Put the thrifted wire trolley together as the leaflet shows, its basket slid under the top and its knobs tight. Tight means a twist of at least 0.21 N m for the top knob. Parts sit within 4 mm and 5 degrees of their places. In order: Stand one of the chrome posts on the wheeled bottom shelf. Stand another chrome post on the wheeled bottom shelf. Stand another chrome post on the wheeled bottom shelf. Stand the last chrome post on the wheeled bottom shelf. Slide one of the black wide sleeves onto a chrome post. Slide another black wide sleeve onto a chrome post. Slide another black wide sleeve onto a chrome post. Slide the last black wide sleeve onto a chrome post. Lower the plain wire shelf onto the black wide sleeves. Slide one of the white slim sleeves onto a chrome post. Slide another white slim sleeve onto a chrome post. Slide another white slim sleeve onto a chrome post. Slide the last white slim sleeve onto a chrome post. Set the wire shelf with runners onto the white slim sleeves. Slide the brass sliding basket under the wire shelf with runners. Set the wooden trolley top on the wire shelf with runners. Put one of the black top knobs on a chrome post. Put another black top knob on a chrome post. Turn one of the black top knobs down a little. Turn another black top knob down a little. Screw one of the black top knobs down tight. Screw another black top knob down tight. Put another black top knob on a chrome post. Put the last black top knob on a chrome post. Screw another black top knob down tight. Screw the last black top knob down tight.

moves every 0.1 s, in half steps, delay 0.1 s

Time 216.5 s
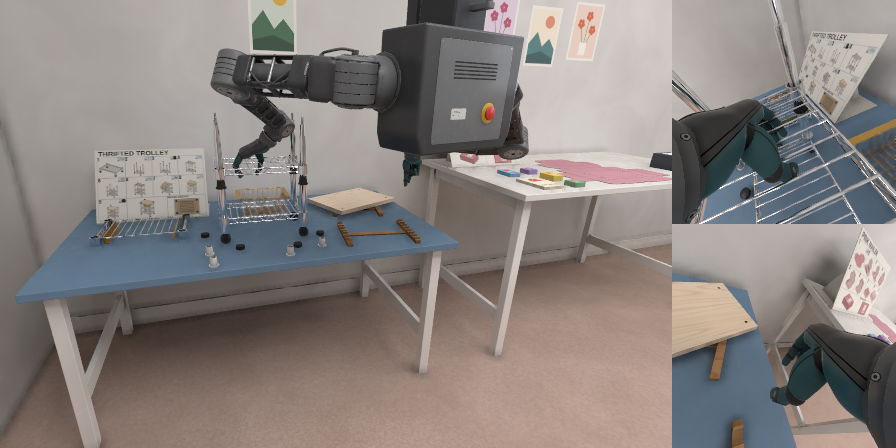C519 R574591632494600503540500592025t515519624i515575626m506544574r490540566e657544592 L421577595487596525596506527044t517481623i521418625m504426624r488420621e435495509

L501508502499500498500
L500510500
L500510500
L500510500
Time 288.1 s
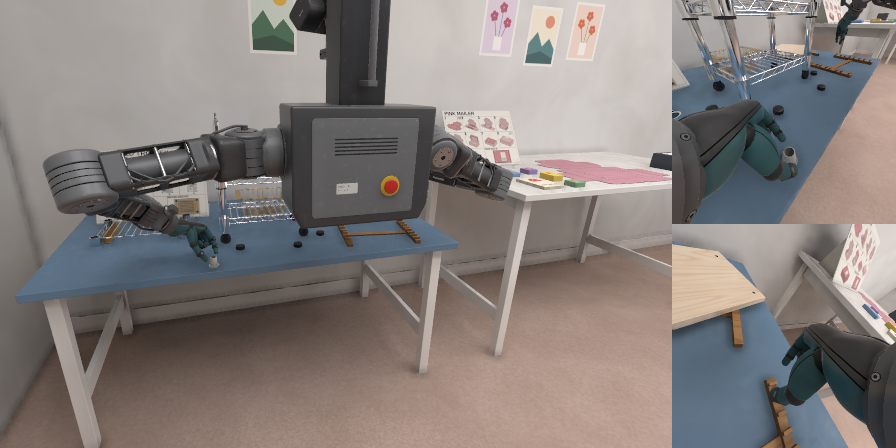C519 R561609618498600501555500584025t515519624i515575626m506544574r490540566e628571551 L406624516550585485472500404025t515481625i515426625m507456574r490460566e384544422

L501516499
hold
hold
hold
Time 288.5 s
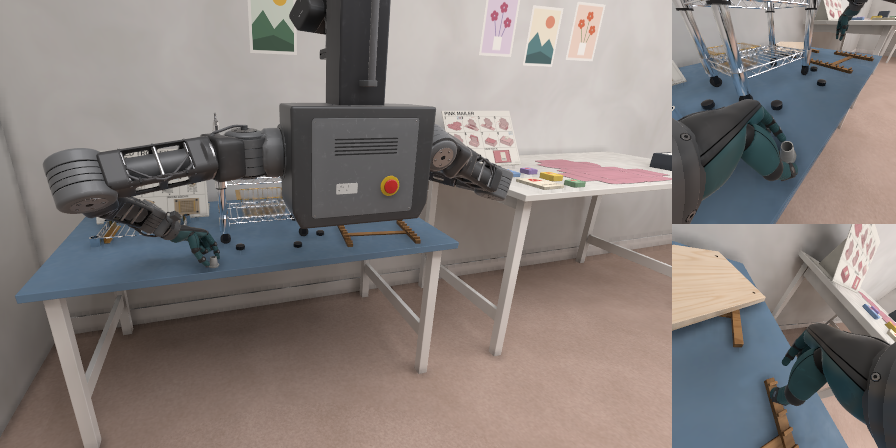C519 R561609618498600501555500584025t515519624i515575626m506544574r490540566e628571551 L407627515550585485472500404025t515481625i515426625m507456574r490460566e383544423

hold
hold
L501500501
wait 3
Lt500494500i500505500
hold
Li500505500
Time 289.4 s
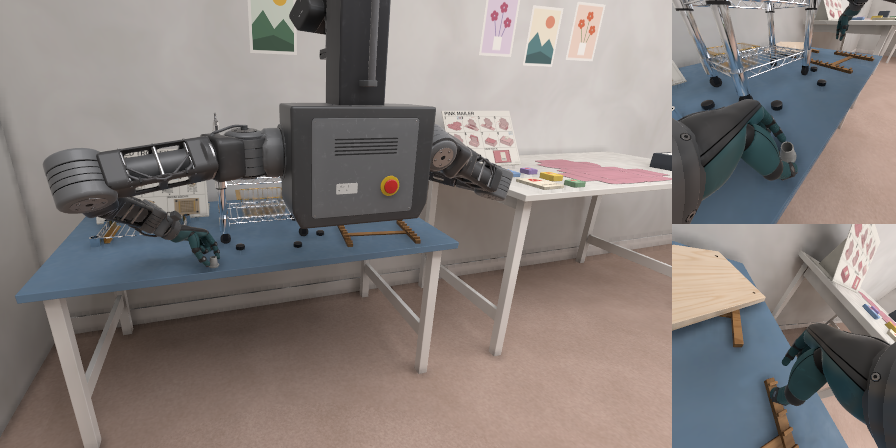C519 R561609618498600501555500584025t515519624i515575626m506544574r490540566e628571551 L407627516550585485472500404021t515478625i515428625m507456574r490460566e383544423

Lt500495500i500505500
Lt500495500i500505500
Lt500495500i500505500
Lt500495500i500505500
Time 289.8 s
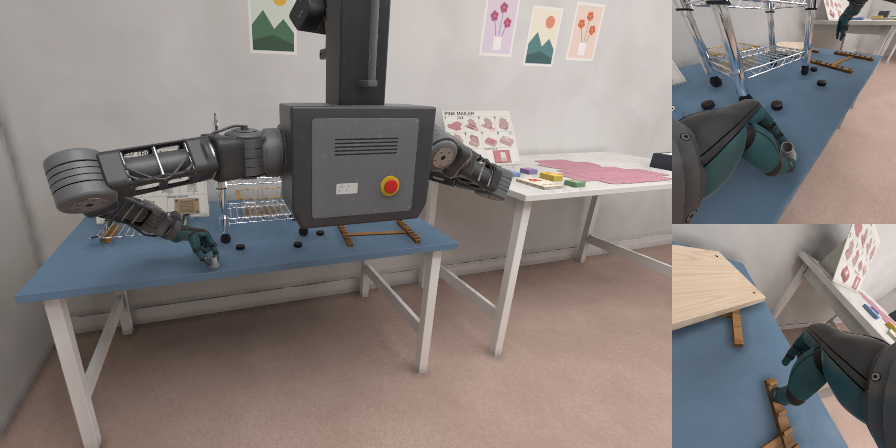C519 R561609618498600501555500584025t515519624i515575626m506544574r490540566e628571551 L407627516550585485472500404012t515472625i515434625m507456574r490460566e383544423

Lt500495500i500505500
Lt500498499i500502499
Lt500494498i501506498m500500499r500500499
Lt501490497i502510497m500500497r500500497
Lt501488497i502511497
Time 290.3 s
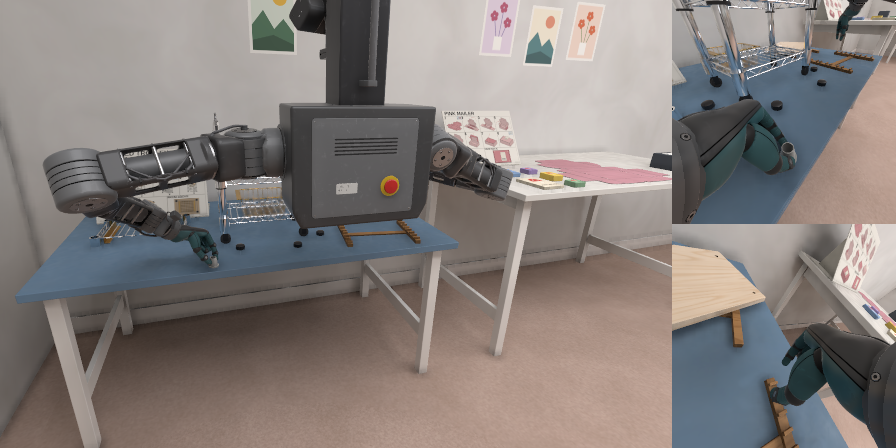C519 R561609618498600501555500584025t515519624i515575626m506544574r490540566e628571551 L407627516550585485472500404009t515470625i515436625m507456574r490460566e383544423

Li502511497m500500497r500500497
L500498500t501488497m500500497r500500497
Li501511497m500500497
Lm500500497r500500497
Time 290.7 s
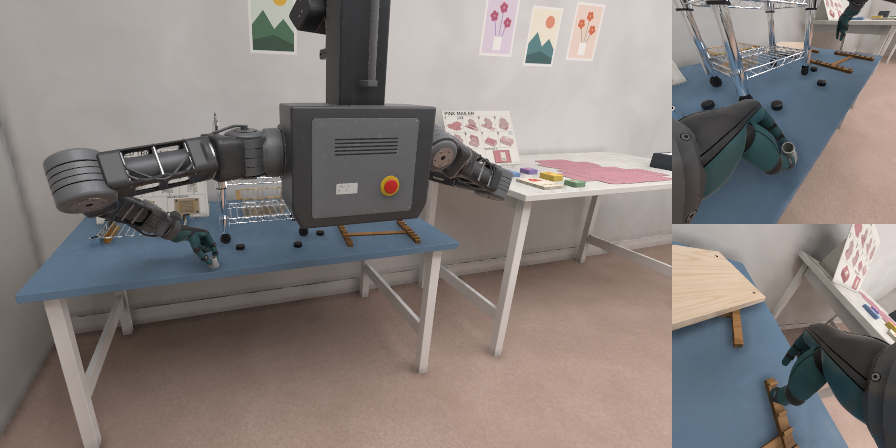C519 R561609618498600501555500584025t515519624i515575626m506544574r490540566e628571551 L407627516550585485472500404007t515469624i516437625m507456570r490459562e383544423

hold
Lm500500497r500499497
L500496500e503504497
L500490500m500500497r500499498e507506490
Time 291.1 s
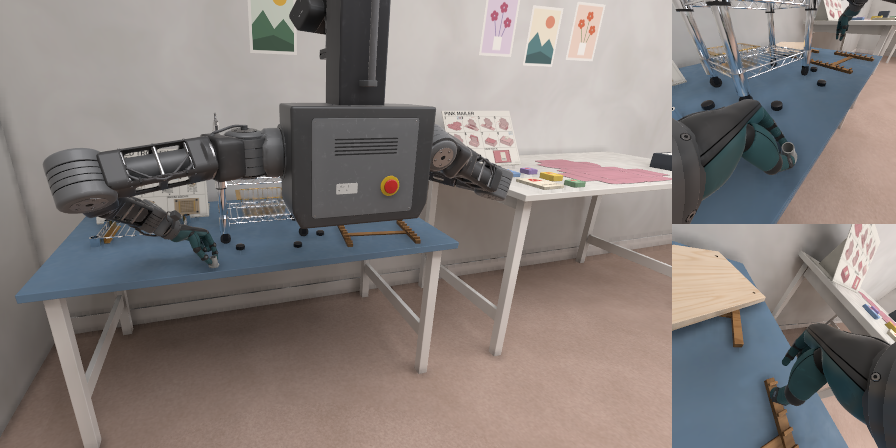C519 R561609618498600501555500584025t515519624i515575626m506544574r490540566e628571551 L407627516550585485472500404007t515469624i515437625m507456567r490459559e383544423

L500476500
L500458500m500499498r500499498
L498436504500498500500
L494414511500496500500
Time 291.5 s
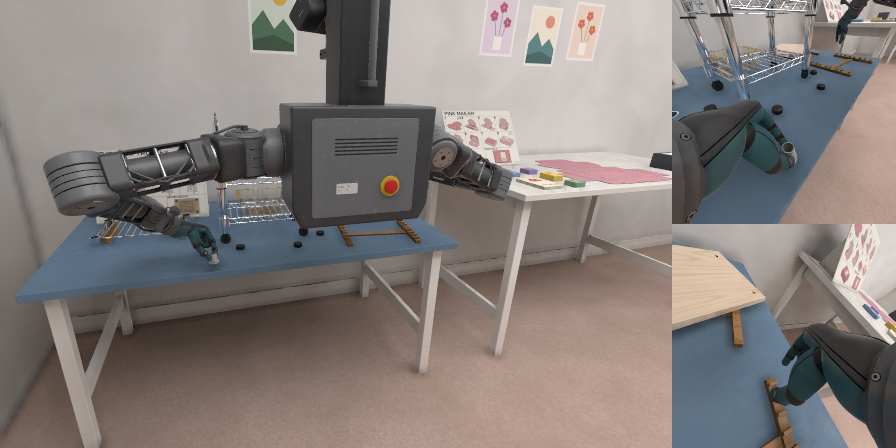C519 R561609618498600501555500584025t515519624i515575626m506544574r490540566e628571551 L407623516550585485472500404007t515469624i515437625m507455564r490458557e385544421

L488396522500490500500
L483382532499486499500e510498488
L480372540500482497500e503500497
L476368545501480499500e497504503
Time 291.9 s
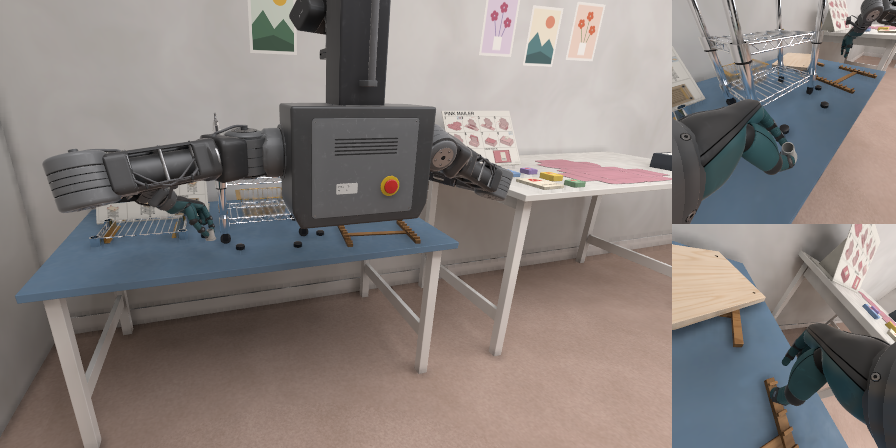C519 R561609618498600501555500584025t515519624i515575626m506544574r490540566e628571551 L405603520551585488479499402008t515469624i515437625m507455563r490457555e388542417

L469370546501476499500e490498510
L466370546500472500500e482496522
L463372546499470499500e478494523
L460370545501468499500e474492533
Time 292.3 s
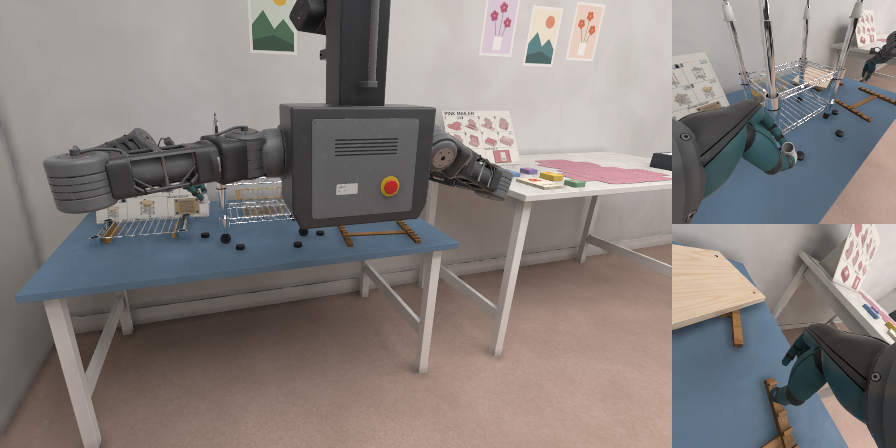C519 R561609618498600501555500584025t515519624i515575626m506544574r490540566e628572551 L399577529552585497495500400008t515469624i515437625m507455563r490457555e386542419

L465374544501468499500
L475374546500468500500
L490370548500468500500
R500500500 L506372550501468499500
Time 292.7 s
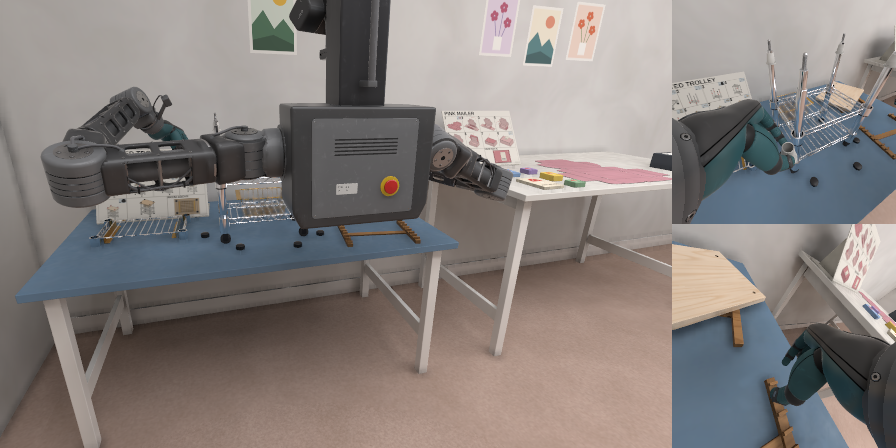C519 R561609618498600501555500584025t515519624i515575626m506544574r490540566e628571551 L392551539551585509517500401008t515469624i515437625m507455563r490457555e381540426

L518374551501470499500
L524380549500470497500
L523398542499474499500
L517426530500480500500
